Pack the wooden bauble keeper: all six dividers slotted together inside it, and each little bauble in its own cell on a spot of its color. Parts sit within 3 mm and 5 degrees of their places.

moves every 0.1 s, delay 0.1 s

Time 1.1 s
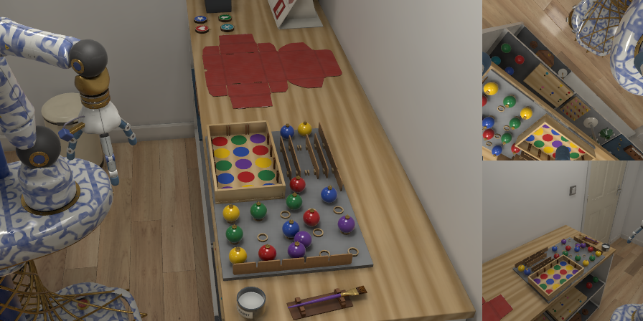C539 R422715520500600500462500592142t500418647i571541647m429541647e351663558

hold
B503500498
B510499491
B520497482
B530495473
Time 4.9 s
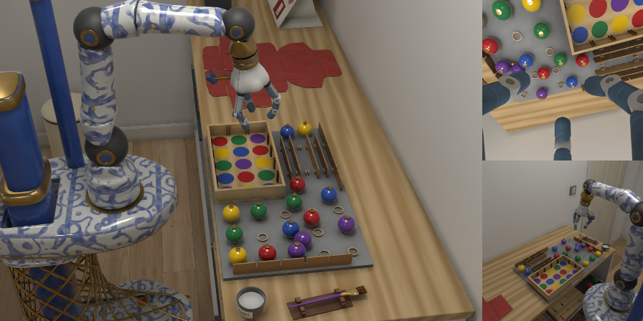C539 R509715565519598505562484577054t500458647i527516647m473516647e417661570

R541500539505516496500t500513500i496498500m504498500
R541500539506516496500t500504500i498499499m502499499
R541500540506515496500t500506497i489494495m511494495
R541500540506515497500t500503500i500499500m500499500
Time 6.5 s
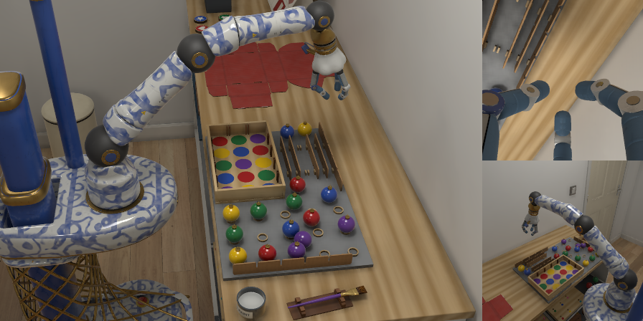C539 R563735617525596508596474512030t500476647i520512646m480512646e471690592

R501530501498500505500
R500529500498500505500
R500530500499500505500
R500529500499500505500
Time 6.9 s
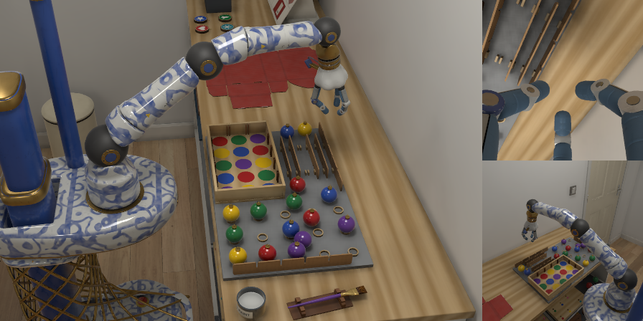C539 R564748618518598505598482512030t500476647i520512646m480512646e475696594

R500529499498500505500
R500529500498500505500
R500530500498500506500
R501530500499500506500
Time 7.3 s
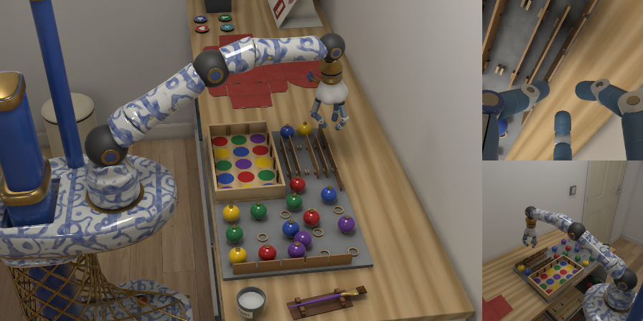C539 R564761618510599503599490512030t500476647i520512646m480512646e479703595

R501529499499500505500
R500524500499500504500
R500518500499500503500
R500510500
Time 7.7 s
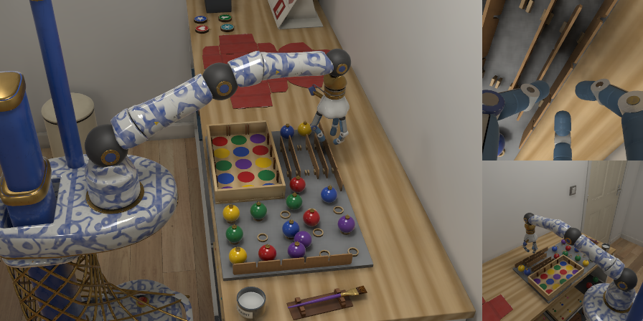C539 R564772618503600501599497513030t500476647i520512646m480512646e484713596

hold
hold
hold
R502504498t500503500i498499500m502499500
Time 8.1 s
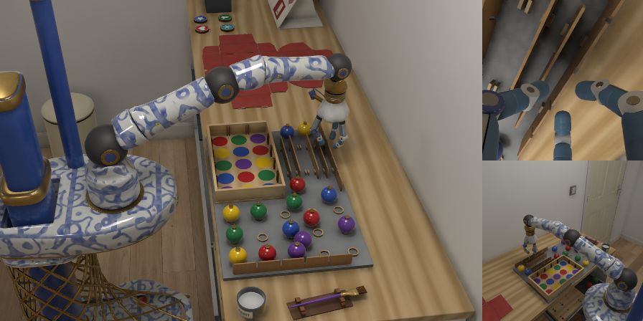C539 R564776618501600501599499513030t500476647i520512646m480512646e485715596

R504510496t500506500i496498500m504498500
R504513497500500499500
R501513499t500506500i496497500m504498500
R500512500t500506500i496497500m504497500
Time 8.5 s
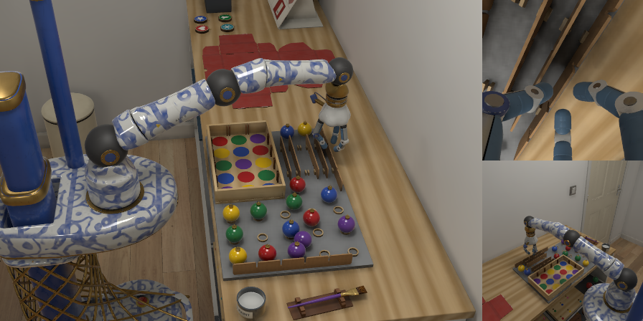C539 R565779617502600501599498512023t500481647i517510646m483510646e486716595

R500510500t500505500i496497500m504497500
R500506500t500506500i496498500m504497500
Rt500506500i496498500m504498500
Rt500506500i496498500m504498500
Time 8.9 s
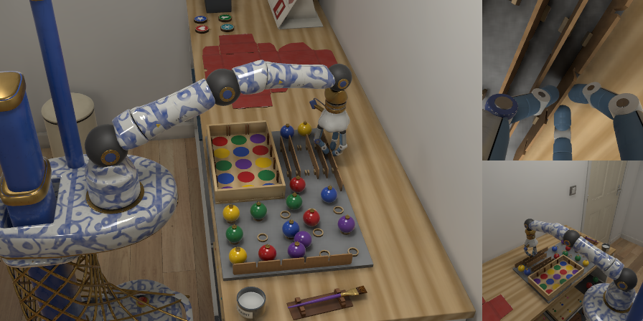C539 R565783617502600501599498513013t500487647i513508647m487508647e486716596

Rt500501500i496497500m502499500
Rt500500499i495497500m500500499
Ri495496499
Ri494496499m499500500
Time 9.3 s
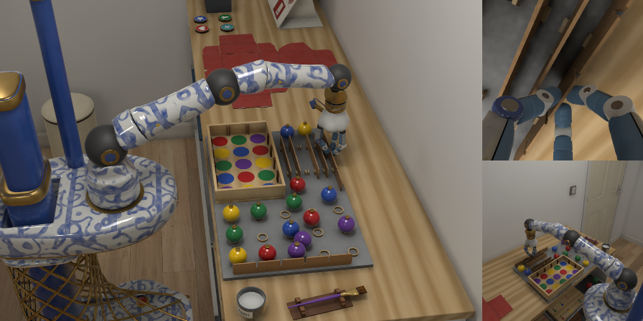C539 R565783617502600501599498513007t500490648i510506648m489507647e486716596

Rt500505498i495497497m504497499
R500499500t500510496i491494494m509494496
R500495500t500514493i488491490m514492492
R500489500
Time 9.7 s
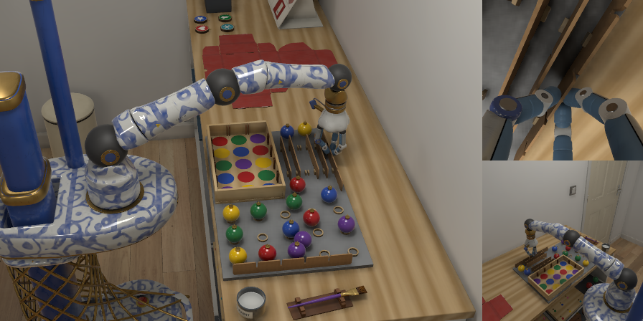C539 R565783617502600501599498513003t500490647i506505647m491506646e486716596

R498481499500500499500m510493493
R495475499500500498500i490490492
R484471498501500498500i489491492m510493493
R473471497
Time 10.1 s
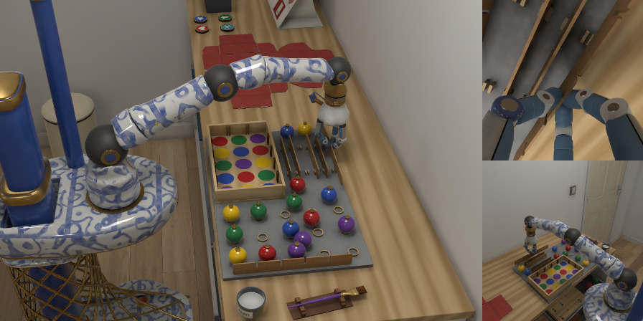C539 R564776617503600501599496513001t500491647i505505646m493505645e484712595

R462475495
R456483493
R452490493
R449495493499500502500
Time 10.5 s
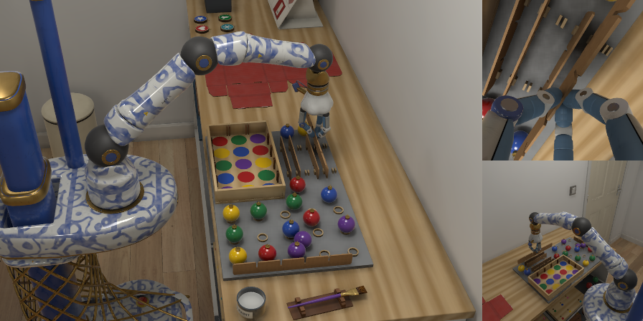C539 R550767615505600502599495512000t500491647i505505646m493505645e470690593

R448498493499500504500
R450499493499500504500
R453500493499500504500
R456500494
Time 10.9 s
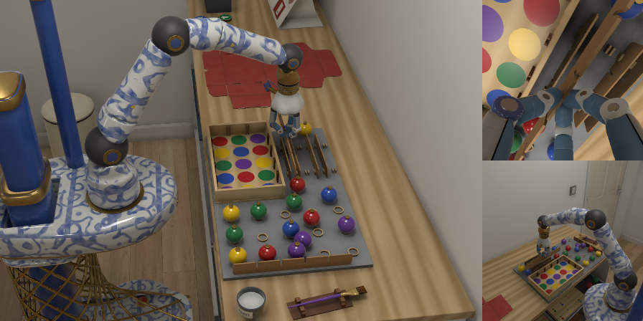C539 R528765612502600501599497513000t500491647i505505646m493505645e454676590

R460502495499500503500
R465502495499500503500
R476504497
R488505498
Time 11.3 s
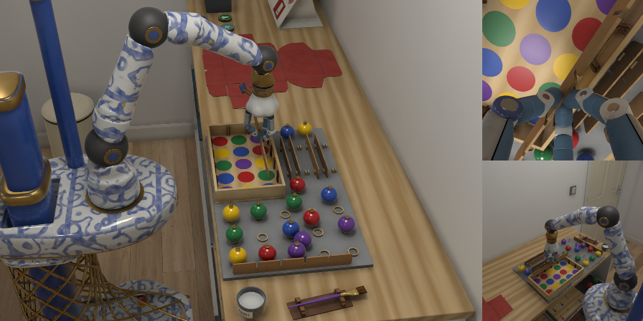C539 R511766610499600500599501513000t500491647i505505646m493505645e442669586

R496506499
R498505500
R500503500500500501500
hold
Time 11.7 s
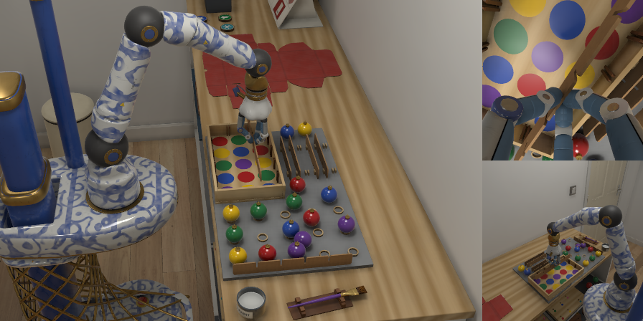C539 R508768609498600500599502513000t500491647i505505646m493505645e441668586

hold
R500500500
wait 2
R500500500
R500502501500500501500
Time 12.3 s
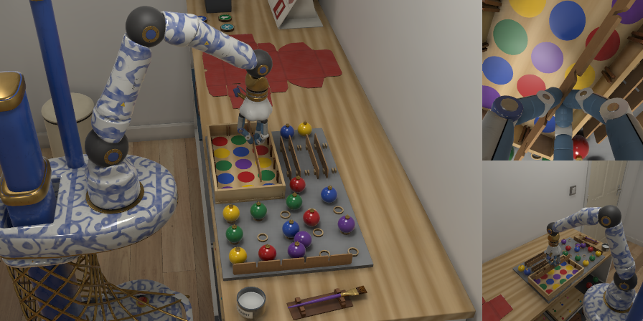C539 R508769609498600500599502513000t500491647i505505646m493505645e442668586

R500504502500500502500
R501505502500500503500
R501505501
hold
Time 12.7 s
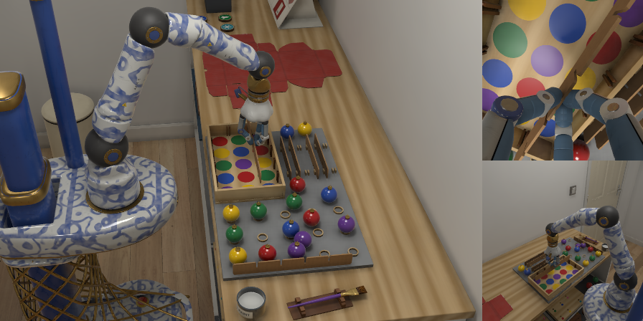C539 R508771610494600500599505513000t500491647i505505646m493505645e444669587

R500501500
R499501500
R500503500
R500504500
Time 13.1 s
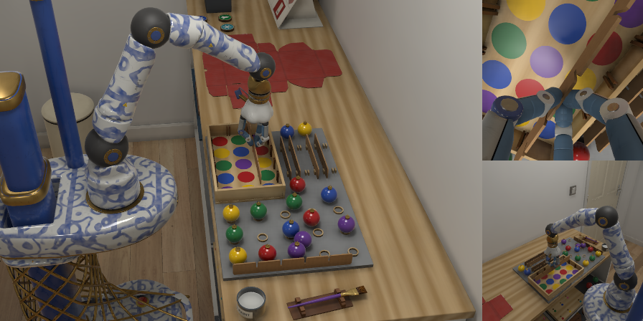C539 R508772610495600500599505513000t500491647i505505646m493505645e444670587

R500505500
R500506500
R500506500
R500506500
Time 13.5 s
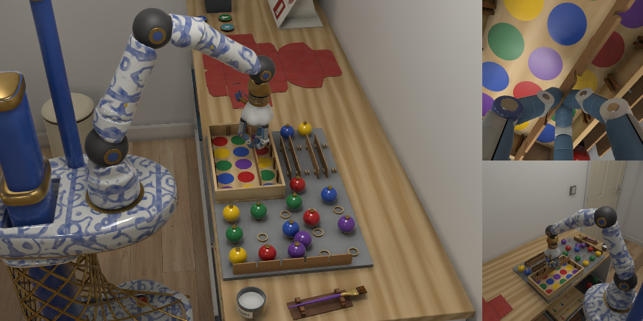C539 R508774610494600500599505513000t500491647i505505646m493505645e445670588

R499505499
R499505499
R500505500
R501506500
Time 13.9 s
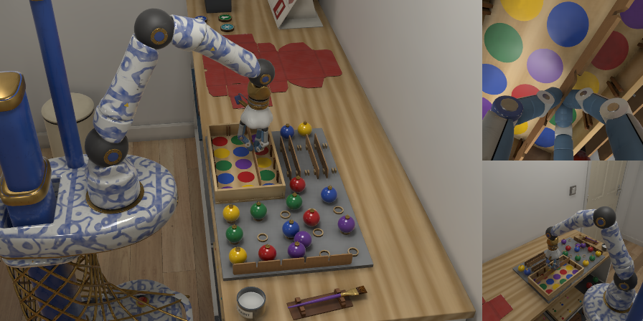C539 R508776610494600500599505513000t500491647i505505646m493505645e446671588

R500506500
R500506499
R500506499
R500505499
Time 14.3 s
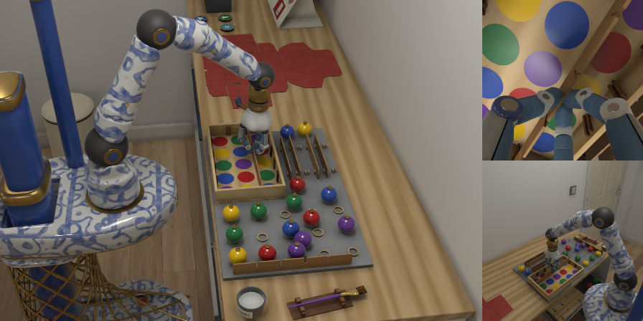C539 R508779610494600500599505513000t500491647i505505646m493505645e447672589

R500505499m509493495
R500506499
R500506499
R500505499
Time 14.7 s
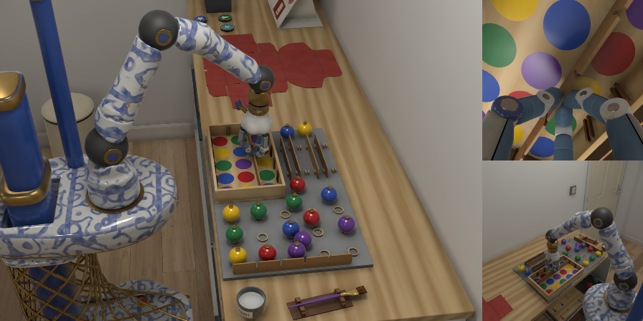C539 R508781610495600500599505513000t500491647i505505646m493505645e448672589

R500503500
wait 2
Rt500507496i493494495m506496496
R500500500t500501499i499499499m501499499
Rt500499500i501500500m499500500
